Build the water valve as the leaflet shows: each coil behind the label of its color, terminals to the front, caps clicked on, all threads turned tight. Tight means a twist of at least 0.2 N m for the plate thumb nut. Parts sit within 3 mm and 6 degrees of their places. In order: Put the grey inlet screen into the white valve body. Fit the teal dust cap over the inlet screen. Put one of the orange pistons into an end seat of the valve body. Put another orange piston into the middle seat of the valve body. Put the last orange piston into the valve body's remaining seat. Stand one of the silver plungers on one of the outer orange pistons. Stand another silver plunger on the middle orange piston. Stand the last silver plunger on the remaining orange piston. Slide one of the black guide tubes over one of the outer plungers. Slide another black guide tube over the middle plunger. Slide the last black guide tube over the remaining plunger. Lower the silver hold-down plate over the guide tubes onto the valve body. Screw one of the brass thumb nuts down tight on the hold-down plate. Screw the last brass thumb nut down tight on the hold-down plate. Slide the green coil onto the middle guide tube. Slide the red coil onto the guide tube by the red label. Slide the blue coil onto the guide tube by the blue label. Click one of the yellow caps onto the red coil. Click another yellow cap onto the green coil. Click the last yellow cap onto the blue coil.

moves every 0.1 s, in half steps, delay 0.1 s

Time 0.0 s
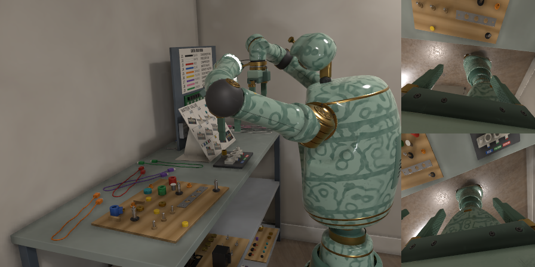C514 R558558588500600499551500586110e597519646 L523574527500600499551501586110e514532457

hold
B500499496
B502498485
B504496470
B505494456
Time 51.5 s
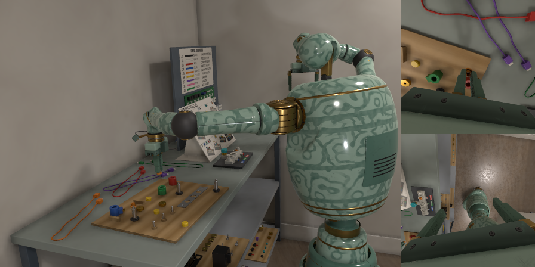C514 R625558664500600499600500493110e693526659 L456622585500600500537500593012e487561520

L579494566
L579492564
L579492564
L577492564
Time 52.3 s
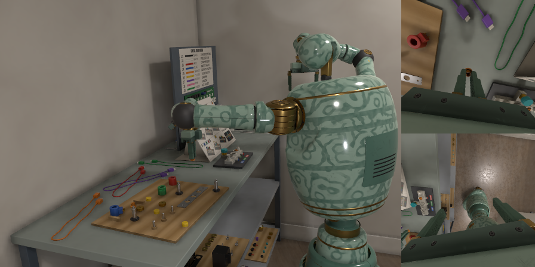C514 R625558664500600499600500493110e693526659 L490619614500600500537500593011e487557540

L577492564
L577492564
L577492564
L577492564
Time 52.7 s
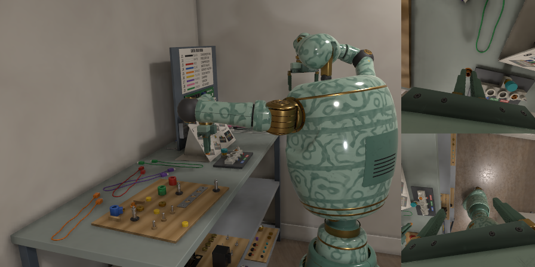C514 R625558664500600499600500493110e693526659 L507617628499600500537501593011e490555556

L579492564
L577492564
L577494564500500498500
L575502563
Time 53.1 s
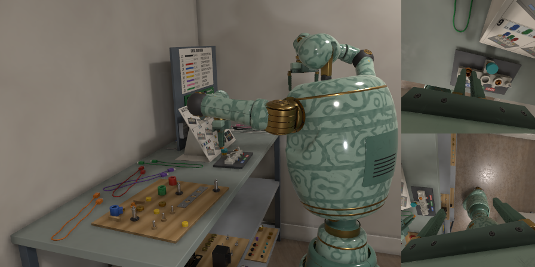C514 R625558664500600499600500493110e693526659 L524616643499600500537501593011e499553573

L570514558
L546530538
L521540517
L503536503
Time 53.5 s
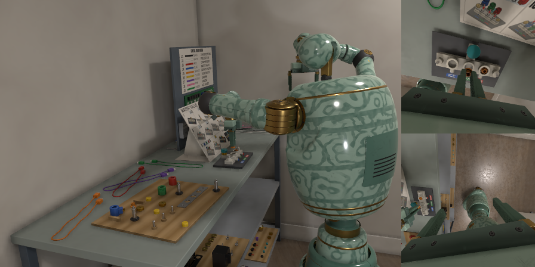C514 R625558664500600499600500493110e693526659 L537620653500600499537501593011e509554586

L498524500
hold
hold
L500498498
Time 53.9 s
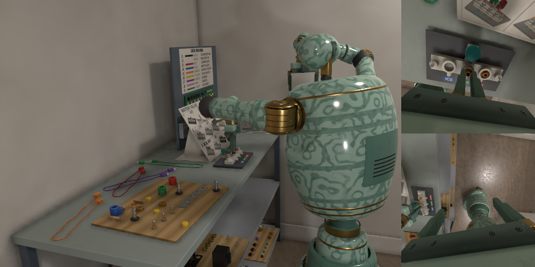C514 R625558664500600499600500493110e693526659 L537625653500600500537500593011e510558587

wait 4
L500502498
L500504498
L500506498
L502506499
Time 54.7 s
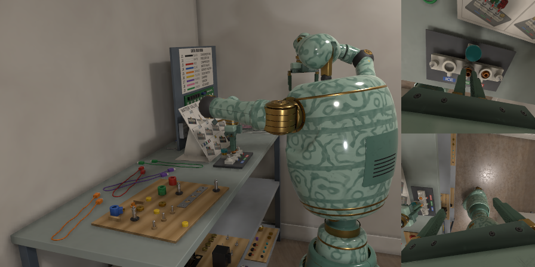C514 R625558664500600499600500493110e693526659 L537625653500600500537500593011e510558587

L502508499
L500508498
L500506500
L500506500
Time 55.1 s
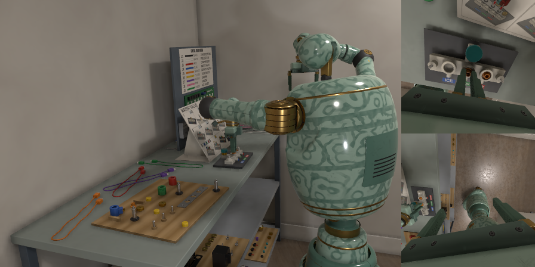C514 R625558664500600499600500493110e693526659 L537627653500600500537500593011e510559587

L500506500
L500504498
L500502498
hold
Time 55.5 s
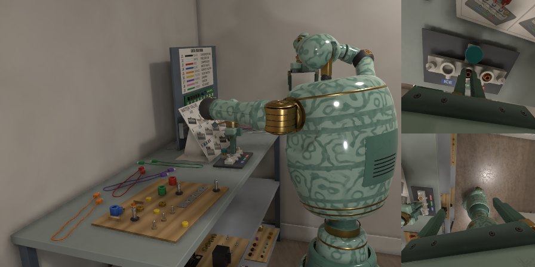C514 R625558664500600499600500493110e693526659 L537629653500600500537500593011e510560587

hold
L500500500500500500510
hold
hold
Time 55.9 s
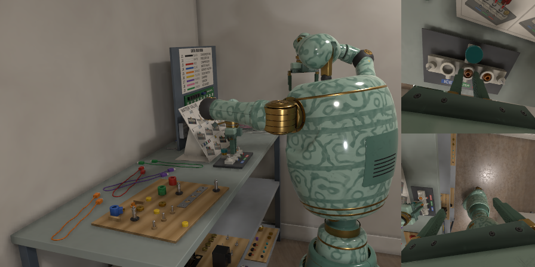C514 R625558664500600499600500493110e693526659 L537629653500600500537500593022e510560587

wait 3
L500480498
L498460493
L476448472
L454450444500502500497
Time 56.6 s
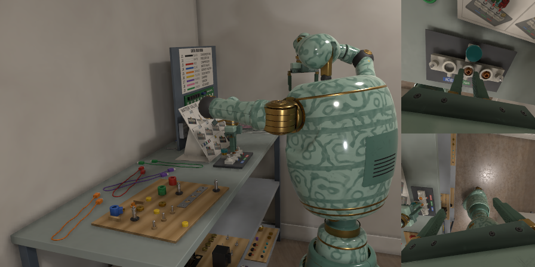C514 R625558664500600499600500493110e693526659 L536624653500600500537500593021e509558587

L436468423
L427488412498502500500
L421498409498502501500
L421498409498502501500
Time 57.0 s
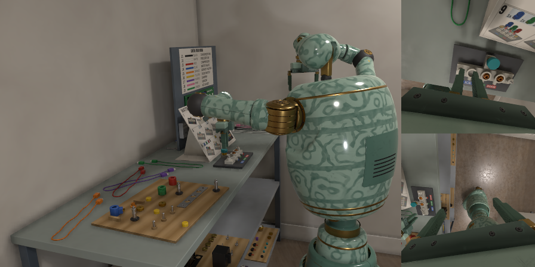C514 R625558664500600499600500493110e693526659 L524617638500600501539499592018e497553571

L422498407498502500500
L422498407498502500500
L422498407498502500500
L421498409498502501500
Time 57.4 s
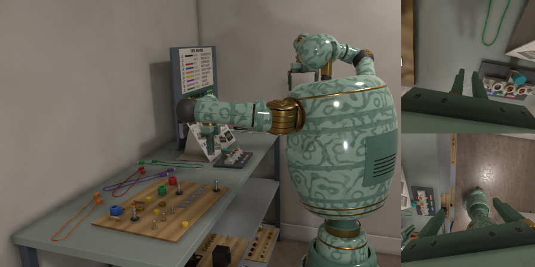C514 R625558664500600499600500493110e693526659 L507617618500600501540499592018e488554548

L423498409500504502500
L422498407
L422498407
L422498407498502500500
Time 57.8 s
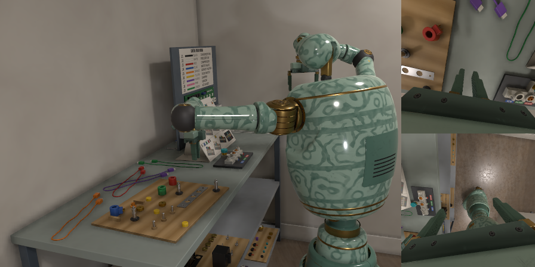C514 R625558664500600499600500493110e693526659 L490617599500600501542499591018e486557526

L421498409
L421498409498502501500
L423498409
L424498407500502502500
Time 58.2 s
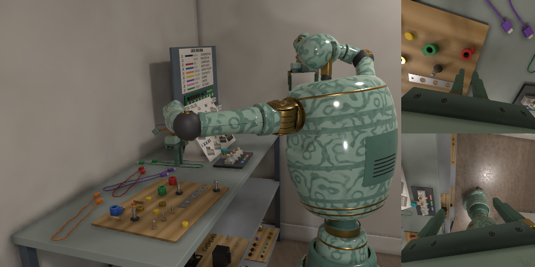C514 R625558664500600499600500493110e693526659 L473616579500600500543500590018e489560509

L424498407
L424498407498502501500
L423498409498502501500
L423498411500502500500
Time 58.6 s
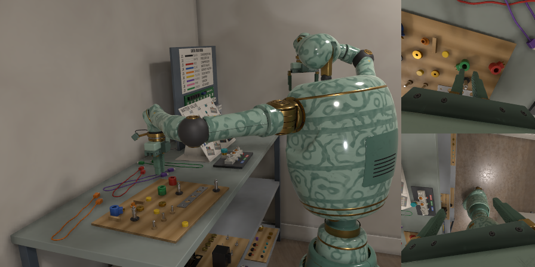C514 R625558664500600499600500493110e693526659 L458616562500600500544500590018e494561498

L425500412500502502500
L431504418500502502500
L445512437
L463522458498502501500
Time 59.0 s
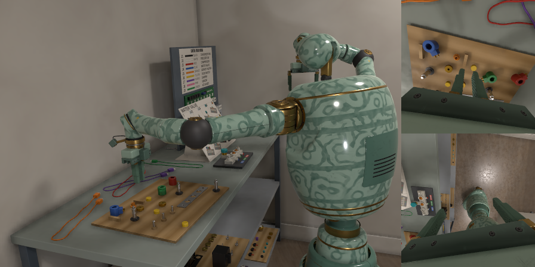C514 R625558664500600499600500493110e693526659 L440616541501600501546499589018e495562494

L480524479
L493522494500500502500
L500512500
hold
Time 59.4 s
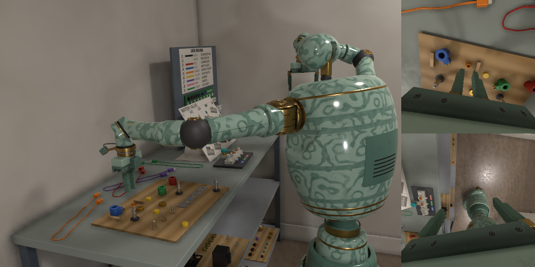C514 R625558664500600499600500493110e693526659 L434621535500600500547500588018e495562495

hold
hold
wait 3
L502514500
L502528499
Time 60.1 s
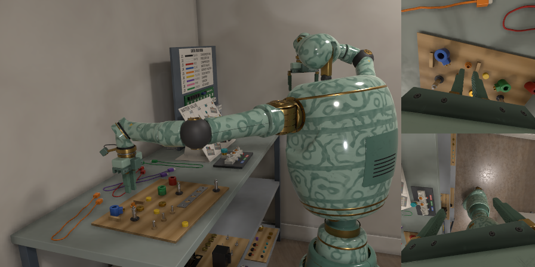C514 R625558664500600499600500493110e693526659 L434621535500600500547500588018e495562495

L502532499
L500532498
L500532498
L502530499
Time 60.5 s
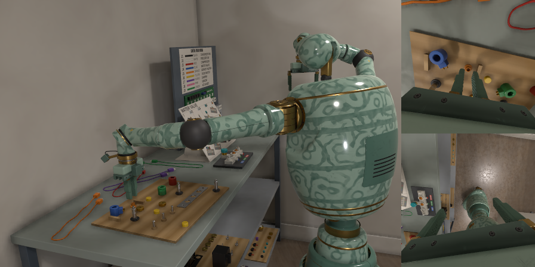C514 R625558664500600499600500493110e693526659 L435628535500600500547500588018e495563496

L502522500
L500514500
L500506500
hold
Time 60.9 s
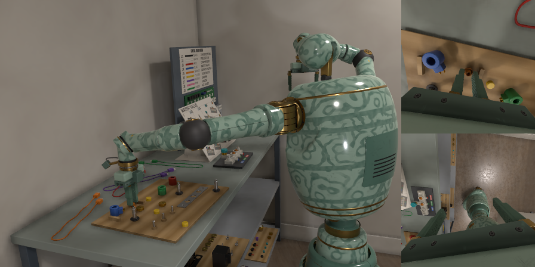C514 R625558664500600499600500493110e693526659 L435633535500600500547500588018e494563496

hold
L500500498500500500482
hold
L500500500
